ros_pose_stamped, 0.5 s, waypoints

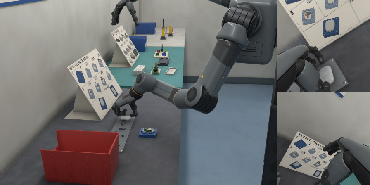R 604 46 1255, 0 0 -100, 100 0 0, 96, tips 17 -13 122, 29 106 124, 6 107 125, -18 107 121. L 574 141 824, 2 -10 -100, -96 -28 1, 29, tips 17 -15 108, 27 -77 109, 6 -44 74, -13 -40 66. Camera -67 1370 1446, 39 -85 -34, -91 -41 -2
right_pose: {position: {x: 0.6043, y: 0.0462, z: 1.2548}, orientation: {x: 0.707, y: 0.707, z: 0.000, w: 0.000}}
right_gripper: {position: 0.0960}
right_thumb: {thumb_x: 0.0168, thumb_y: -0.0127, thumb_z: 0.1219}
right_index: {index_x: 0.0291, index_y: 0.1059, index_z: 0.1235}
right_middle: {middle_x: 0.0056, middle_y: 0.1070, middle_z: 0.1246}
right_ring: {ring_x: -0.0180, ring_y: 0.1068, ring_z: 0.1211}
left_pose: {position: {x: 0.5742, y: 0.1406, z: 0.8235}, orientation: {x: 0.798, y: -0.601, z: 0.037, w: 0.033}}
left_gripper: {position: 0.0289}
left_thumb: {thumb_x: 0.0169, thumb_y: -0.0152, thumb_z: 0.1079}
left_index: {index_x: 0.0268, index_y: -0.0775, index_z: 0.1089}
left_middle: {middle_x: 0.0056, middle_y: -0.0438, middle_z: 0.0744}
left_ring: {ring_x: -0.0131, ring_y: -0.0402, ring_z: 0.0663}

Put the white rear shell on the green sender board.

right_pose: {position: {x: 0.6045, y: 0.0460, z: 1.2546}, orientation: {x: 0.707, y: 0.707, z: 0.000, w: 0.000}}
left_pose: {position: {x: 0.5723, y: 0.1424, z: 0.8127}, orientation: {x: 0.798, y: -0.601, z: 0.037, w: 0.032}}
left_thumb: {thumb_x: 0.0170, thumb_y: -0.0157, thumb_z: 0.1087}
left_index: {index_x: 0.0266, index_y: -0.0773, index_z: 0.1088}
left_middle: {middle_x: 0.0056, middle_y: -0.0438, middle_z: 0.0745}
left_ring: {ring_x: -0.0132, ring_y: -0.0402, ring_z: 0.0664}
